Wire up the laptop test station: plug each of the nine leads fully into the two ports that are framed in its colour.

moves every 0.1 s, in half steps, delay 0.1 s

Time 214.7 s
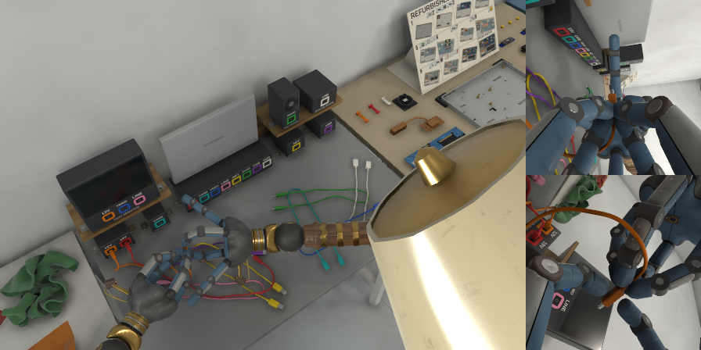C553 R435757391402487486513401498023t500478663i646500657m500521663r354500658e606746389 L434757384543507590450419530005t500512677i511500677m502487678r487501679e395710226

R525500503 L501498498t500485491i477500485m498525484r526499483
R531500503502500495500 L489494500499498506500t500485491i478500485
R535500505502500486500 L478490501496494514500t500486491
R533498504503500473500 L473488501494490524500
R530496502504502462500t500501500m500499500 L472486503492488532500t500502502i502500502m498497501r498498501
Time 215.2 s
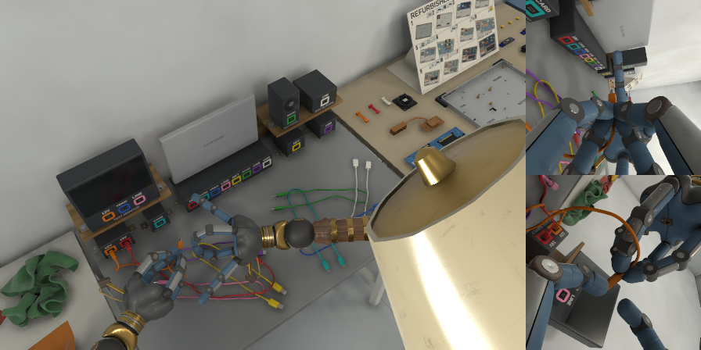C553 R442758392401495487505400497023t500478663i646500657m500521663r354500658e613743391 L431756384540512591455416531002t500510677i510500676m502488677r489502678e394708225

R530496502503506455500m501500500 L470484504489486539500t500498499i495500498m498506497r507498496
R528496502504512451500 L469486506487484544500t500491494i485500491m498516490r518498489
R527496499502518451500 L466486507487484544500t500484490i477500484m499526484r526499483
R525496498500524452500 L465486509487484544500t500486491i478500485m498524485r525499484
R522496499499528453500 L465486510486484546500t500485491i478500485m498524484r525499483
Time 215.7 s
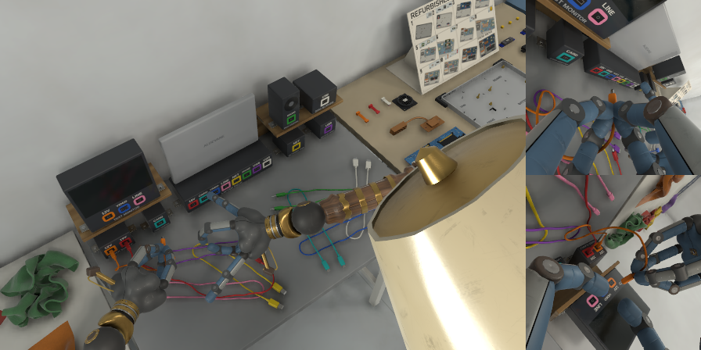C553 R449759393407538498462407497022t500479663i646500657m501521663r354500658e616714412 L420754386518534592485408537002t500510677i510500677m502488678r488502678e391697224

R522498499497532457500m499500500 L464486512486484546500e482456540
R521498498494536460500 L463488514487486544500t500486491
R518498499491536461500 L465490515487486544500m498523485r524498484
R518498499489538460500 L464492517486486546500i479500486m498522485
R518500499487538461500 L465494519484486545500t500487492m498522486r523498485
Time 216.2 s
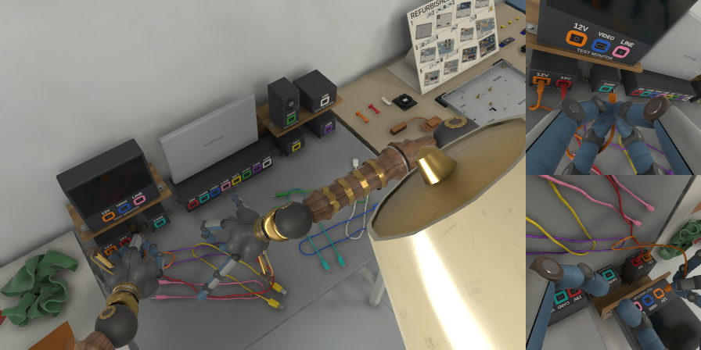C553 R456760394432571521432429519022t500479663i646500657m500521663r354500658e600698420 L408751390488547587519415549002t500510677i510500677m502488678r489502678e386684234

R517500501483538464500e418466507 L467496520485484544500i480500487
R518500504481538465500 L468498523485484544500
R519500502478538466500 L466504526487488538500e502484584
R517502501476538470500 L464508532489490530500m498521486e506496575
R514504502474536471500 L468512532494494519500i481500487
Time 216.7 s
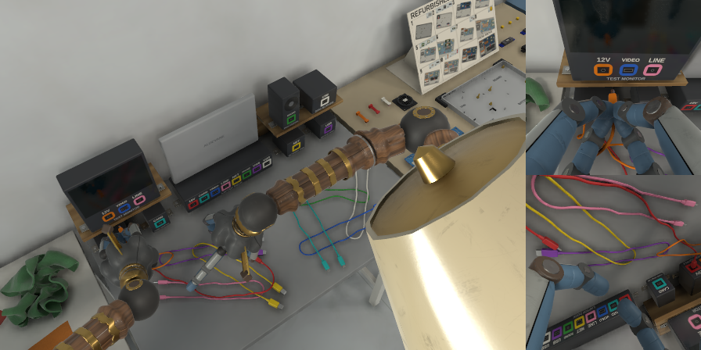C553 R462761395468592525426460555022t500479663i646500657m500521663r354500658e580690422 L396752396459548577542434563002t500510677i510500677m502488678r488501678e383674254

R516504503471536472500 L477514527r522499485
R518504504471540476500e468508492 L487510518
R521504503473542481500 L495502511
R526506505478544486500 L499498506
R528508506484548491500
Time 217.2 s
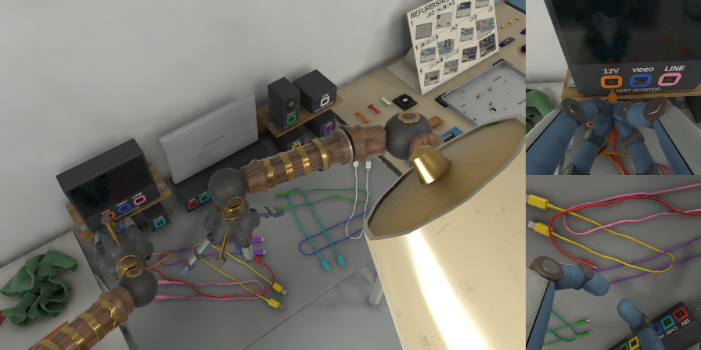C553 R468762395496600506448493585022t500479663i646500657m500521663r354500658e571691420 L391754402455547576544438565002t500510677i510500677m502488678r488502678e384675262

R529510504491552496500e515524496
R528512502498552499500e521520498
R528514502500552500500e521524496
R525512503500552500500e522526495
R523512502500552500500e520526494
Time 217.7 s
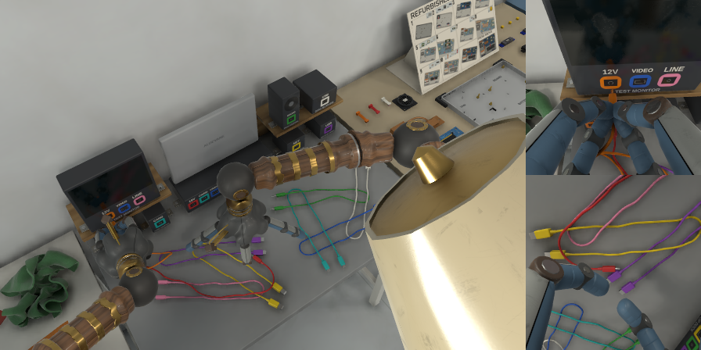C553 R476766397500600500496500600022t500479663i646500657m500521663r354500658e577698419 L391754402455547576544438565002t500510677i510500677m502488678r488502678e384675263

R522516499500552500500e519528493
R522518501500552500500e517530492
R521518503500552500500e516532490
R519522502502546501500e514530489
R516526498500538500500e514528489
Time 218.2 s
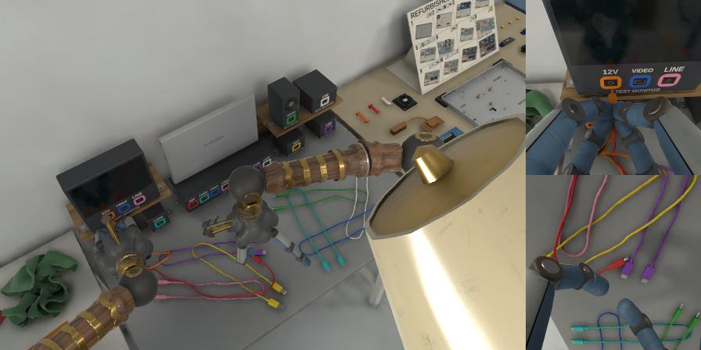C553 R481772397500600500549500587022t500479663i646500657m500521663r354500658e584708416 L391754402455547576544438565002t500510677i510500677m502488678r488502678e384675263

R513532499500526500500
R509532500500512500500
R504520500
hold
hold
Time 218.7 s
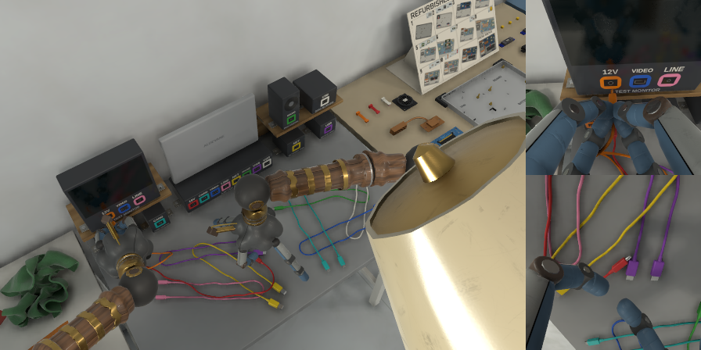C553 R483778397500600500559500581022t500479663i646500657m500521663r354500658e586713414 L391754402455547576544438565002t500510677i510500677m502488678r488502678e384675263

hold
hold
hold
L501496498
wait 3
L499498506498496499500
L496496514497494497500
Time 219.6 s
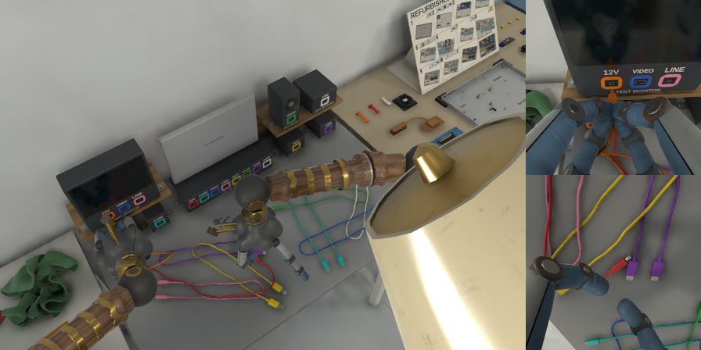C553 R483778397500600500559500581022t500479663i646500657m500521663r354500658e586712414 L391754402455547576544438565002t500510677i510500677m502488678r488502678e384675262

L496496514
L498496510498498499500
R503498499 L499498506
L499498502
L499500502i480500487
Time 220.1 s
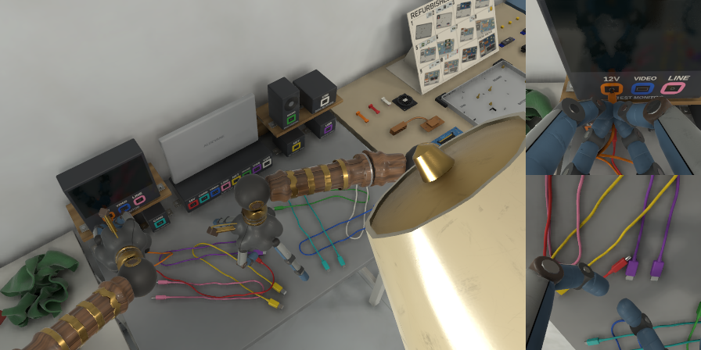C553 R483778397500600500559500581022t500479663i646500657m500521663r354500658e586712414 L389754405454550573541438567002t500510677i510500677m502488678r488502678e385674267

L499500502
L499500502
L499500502
hold
L500498504
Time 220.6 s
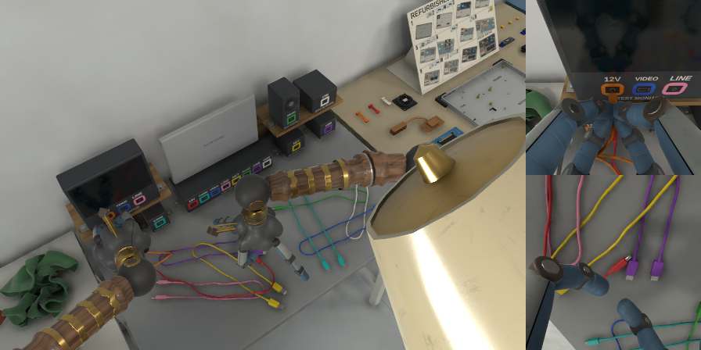C553 R483778397500600500559500581022t500479663i646500657m500521663r354500658e586712414 L389755405454550573541438567002t500510677i510500677m502488678r488502678e385674267

L499496506
hold
L498496504
hold
hold
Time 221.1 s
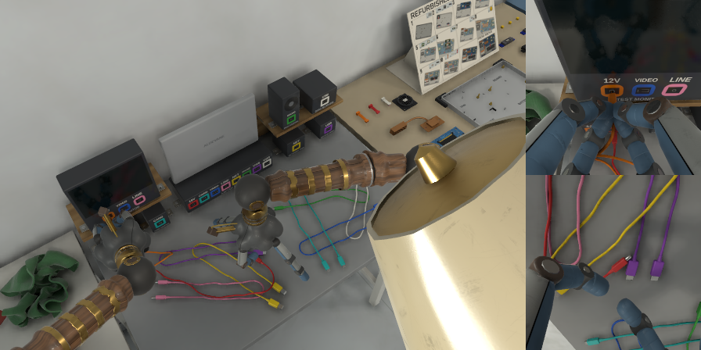C553 R483778397500600500559500581022t500479663i646500657m500521663r354500658e586712414 L388754406454550573541438568002t500510677i510500677m502488678r488502678e385674267

hold
L498498505
L496498509m498522486
L494498513r523498485
L492498514
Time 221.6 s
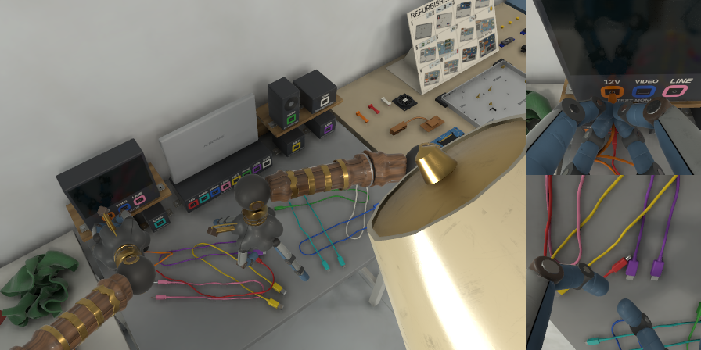C553 R483778397500600500559500581022t500479663i646500657m500521663r354500658e586712414 L388754406454550573541438568002t500510677i510500677m502488678r488502678e385674268

L492498514
L492498514
L490498517
L489498519
R502500501500502500500 Lt500490494i484502490m497518489r520499488
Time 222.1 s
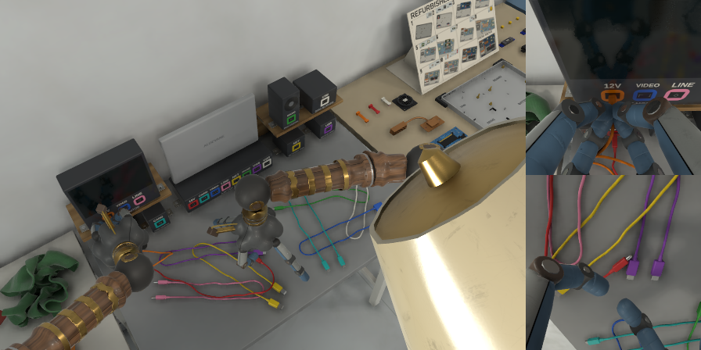C553 R483778397500600500559500581022t500479663i646500657m500521663r354500658e586712414 L387754407454550573540439568001t500509677i509498676m503489677r488501678e385673269

L491500516t500494497i490502494m497512493r514499492
L494500508t500498499i496502498m497507497r508499496
L499500502t500499499i497502498m497506497r507499496
L503500499t500498499i496502498m497507497r508499496
L503500499t500496498i494502497m497508496r510499495
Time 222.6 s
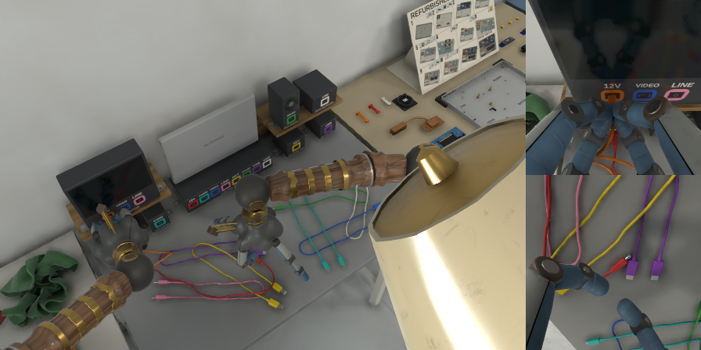C553 R483778397500600500560500580022t500479663i646500657m500521663r354500658e586713414 L387754407454550573540439568003t500511677i510498677m503488678r487501678e385673269

Lt500495497i492502496m497509495r511499494
R503498499 Lt500494497i491502495m497510495r512499494
Lt500493496i490502494m497512493r513499492
Li489502494m497513493r515499492
R503500499 Lt500493496i489502494
R501514498500506500500 L501498503496500498500t500498497i496502496m497506495r508498494
R500530496500512500500 L498498504494500495500t500508500i508502500m497494499r496498498
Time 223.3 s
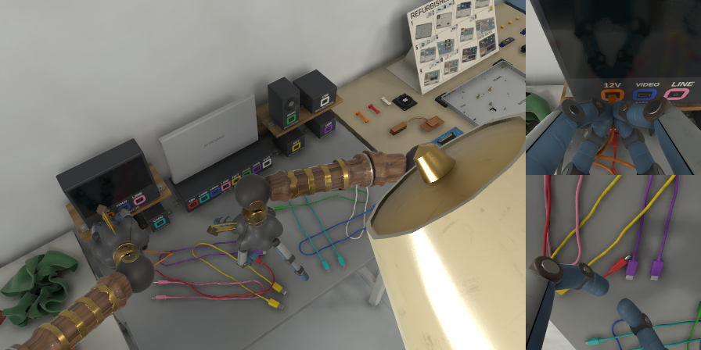C553 R483778397500600500560500580022t500479663i646500657m500521663r354500658e586713414 L387754407454550573541439568002t500511678i509499677m503489678r488502678e385672269

R509546489e505524489 L498498505492500494500t500514501i516501502m497486501r487498500
R519554482e514526489 L500496504490500493500t500513502m497486502r487498501
R517550488e512524488 L502494501490500493500i511500502m498488502r488498502
R508540493e505518489 L504494500490500493500m499495501r495500501
R503528497e499512493 L503494499493500497500m500499500
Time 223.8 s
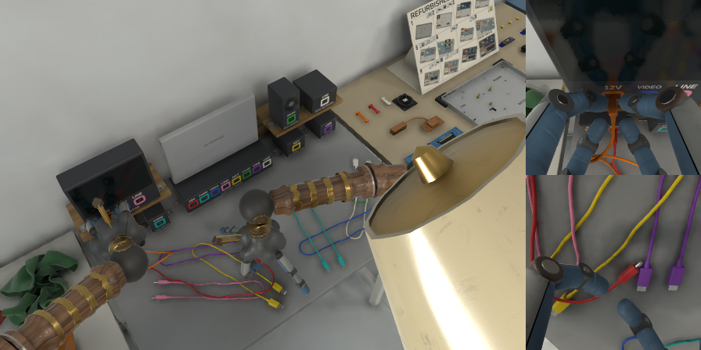C553 R485790395500600500564500577022t500479663i646500657m500521663r354500658e588719411 L387754408456558569537442572030t500525678i524500679m500475678r475500678e385666272

R503516499 L503492497495500498500m500501500r501500500
R500506500502502501500 L505486494
R499500502 L509478491
R492498507 L514472482
R482498516 L520466476503500497500
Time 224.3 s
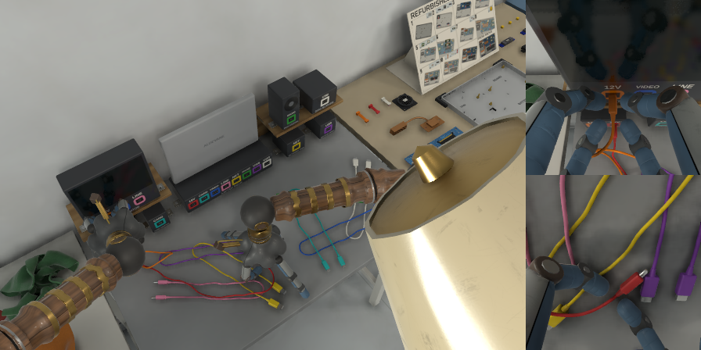C553 R485795395500600501564499577022t500479663i646500657m500521663r354500658e588721410 L388752407458562566536444575032t500525679i526500679m500474678r474500678e386660273

R478500521 L522460470509500489500
R478500519t500503500m500497500 L526456466516500479500t500498500i498500500m500502500r502500500
R486498511t500505500m501495500 L528454467524502471500i498500499m500502499r502500499
R497498503499500502500t500505500 L527456470528502467500t500495498i493500497m500506497r506500497
Rt500505500m500495500 L526458472530504463500t500501500i500501500m501500500r499500500e496562402
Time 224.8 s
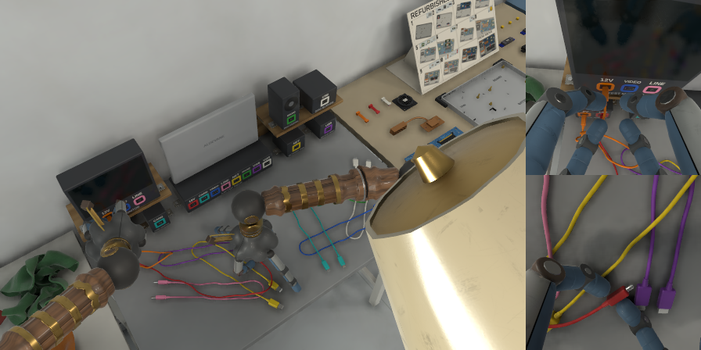C553 R479795399500600500564499577017t500482663i646500657m500519663r354500658e583720410 L394741399467559574527431567029t500524679i525500679m500475678r475500678e383659257

Rt500505500m500495500e497494503 L527458475528504462500t500498499i497500499m500503499r503500499e502568407
Rt500505500m500495500 L528460477528504462500t500495498i493500497m500507497r507500497e507568416
Rt500501499m500498498 L527464479529504460500t500492496i489500495m500511495r511500495
Rt500504497i498500502m500493495r503500503 L523466482529506460500t500501501i502500502m500497502r497500502
Rt500506496i493500506m500490493r507500506 L523468484526506461500t500503502i505500503m500495503r495500503
